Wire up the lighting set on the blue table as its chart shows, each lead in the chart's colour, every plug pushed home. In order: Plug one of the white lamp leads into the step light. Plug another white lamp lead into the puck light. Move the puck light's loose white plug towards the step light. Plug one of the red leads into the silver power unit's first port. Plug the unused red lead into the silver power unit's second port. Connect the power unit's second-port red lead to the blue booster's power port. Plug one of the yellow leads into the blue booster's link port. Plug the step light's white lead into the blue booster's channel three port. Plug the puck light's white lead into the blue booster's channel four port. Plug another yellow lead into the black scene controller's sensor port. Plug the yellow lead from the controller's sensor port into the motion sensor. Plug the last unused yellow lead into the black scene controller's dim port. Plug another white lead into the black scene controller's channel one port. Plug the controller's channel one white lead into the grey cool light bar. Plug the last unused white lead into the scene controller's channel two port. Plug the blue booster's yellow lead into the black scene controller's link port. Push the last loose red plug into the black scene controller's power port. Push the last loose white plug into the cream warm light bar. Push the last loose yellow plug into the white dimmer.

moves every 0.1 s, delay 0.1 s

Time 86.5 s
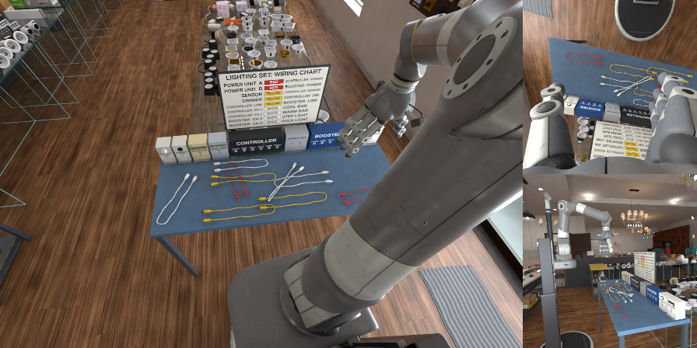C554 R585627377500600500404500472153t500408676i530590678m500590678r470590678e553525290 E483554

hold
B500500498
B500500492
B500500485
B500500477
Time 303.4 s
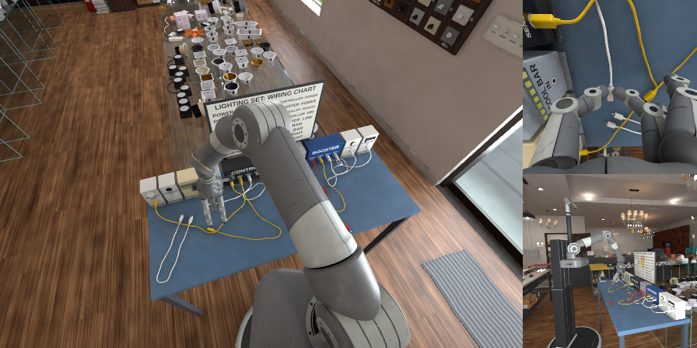C554 R449725379497600495518495402005t500486675i530598675m500514677r470600675e502582340 E505554

R502495503490525499500
R503497503490526500500
R504498503490526501500
R504499503490525503500
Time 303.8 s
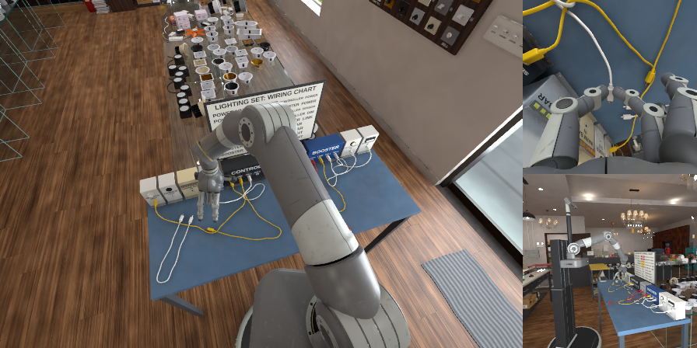C554 R450723380492598482478480404005t500486675i530594676m500514677r470598675e506585343 E505554

R504499504491525504500e515505508
R504500503491526504500
R504501502492525505500
R505503502492525506500
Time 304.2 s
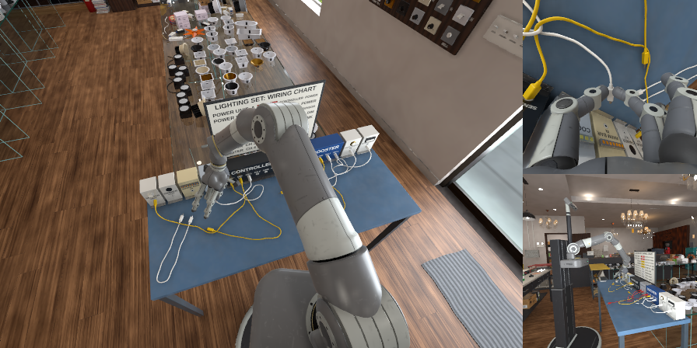C554 R451723381477594475445466424005t500486675i530594676m500514677r470598675e513587347 E505554

R505503503493526507500
R505504502494526508500
R505505502495525509500
R504505501496523509500
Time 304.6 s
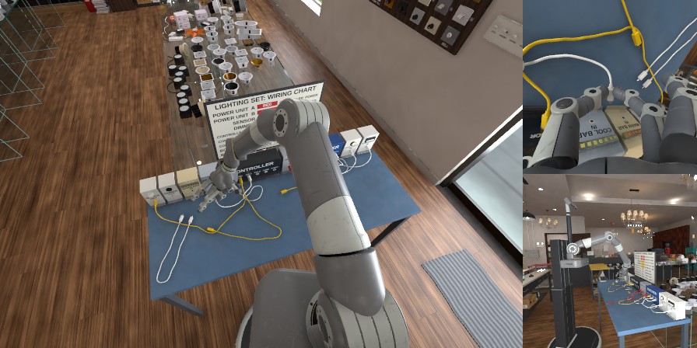C554 R453725382457588479425452454005t500486675i530594676m500514677r470598675e526588351 E505554

R504504501497520508500
R503503500498514505500
R502501500499509503500
R500500500500504502500
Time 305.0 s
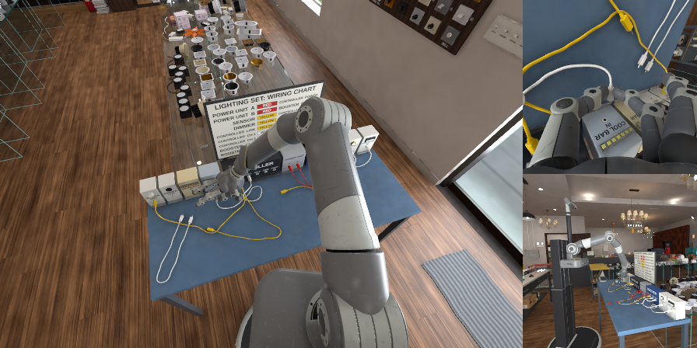C554 R454726383446583487420445475005t500486675i530594676m500514677r470598675e537590352 E505554

R500500500500501501500
R501500500
hold
hold
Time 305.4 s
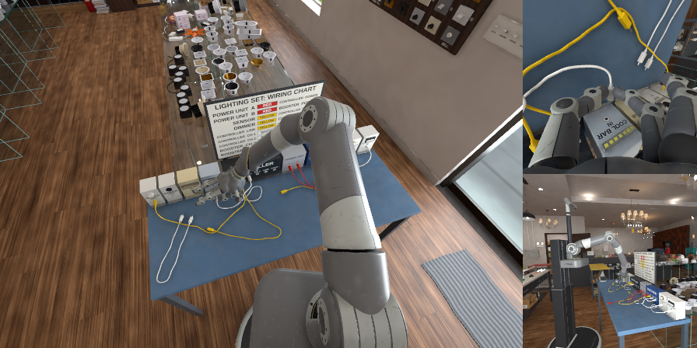C554 R454726383445583488421444476005t500486675i530594676m500514677r470598675e538590353 E505554

hold
R499500500i500511495r500512493
Ri500514493r500514492
Ri500514492r500514492
Ri500513492r500513491
Ri500513491r500509493
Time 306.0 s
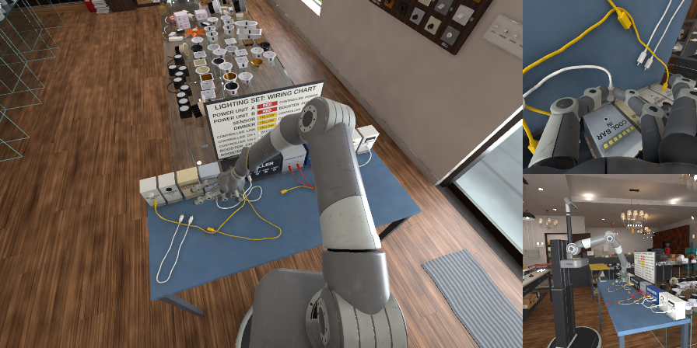C554 R453726383445583488421444476005t500486675i530608669m500514677r470613667e538590353 E505554

Rt500521489i500511492r500506495
Ri500509493r500505496
Ri500507495
hold
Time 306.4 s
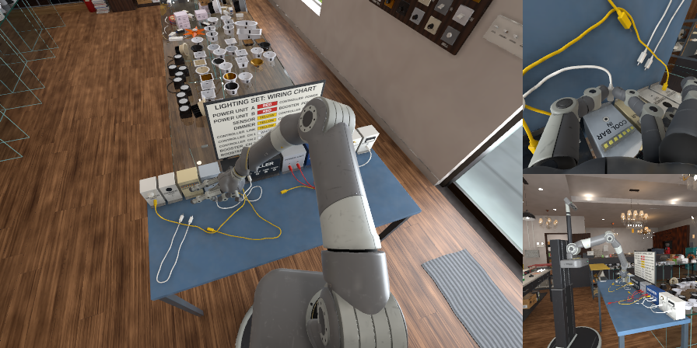C554 R454726383445583488421444476005t500486675i530621659m500514677r470619662e538590353 E505554

hold
R497502509500500501500i500502498r500505495
R494505519500501501500r500505495
R493507523500501501500r500505495
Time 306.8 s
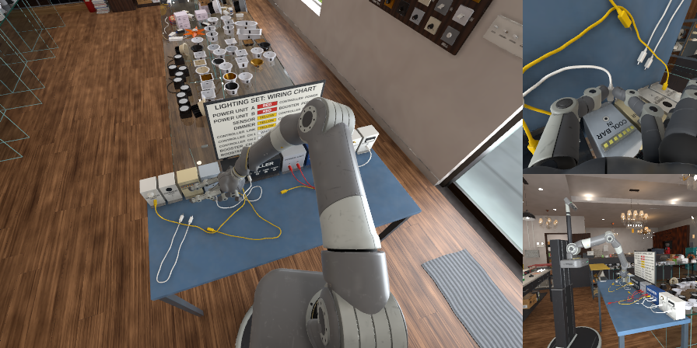C554 R452726386445582488421444476005t500486675i530625657m500514677r470622660e536593354 E505554

R494506522500501501500r500506495e490515503
R496503516
R497500511r500503497
R498500507
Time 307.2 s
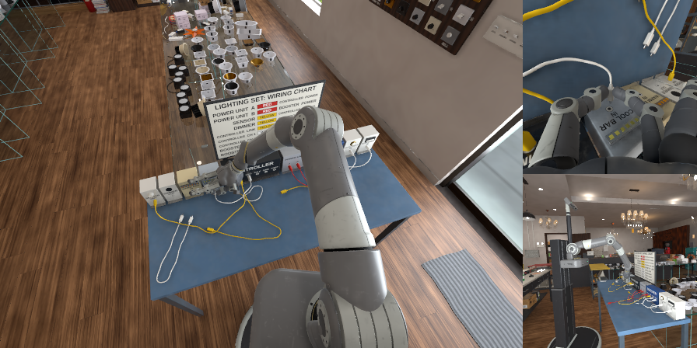C554 R450728394444582488421443477005t500486675i530625657m500514677r470626656e533598354 E505554

R498500504
R499500503
R499499503
R499499504
